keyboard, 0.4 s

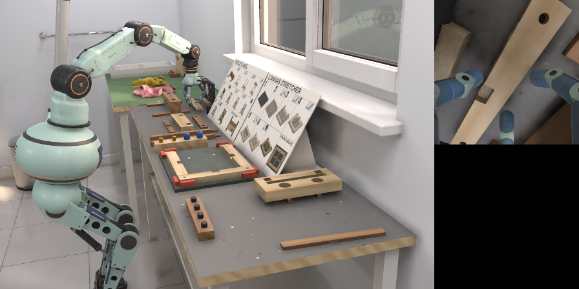R -146 553 2334, 0 100 1, -97 0 -25, 58, tips 0 -37 146, 32 19 147, -32 19 146. Base. Camera 585, -1 32 95, 100 5 0

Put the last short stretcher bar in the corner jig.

> f12 x1
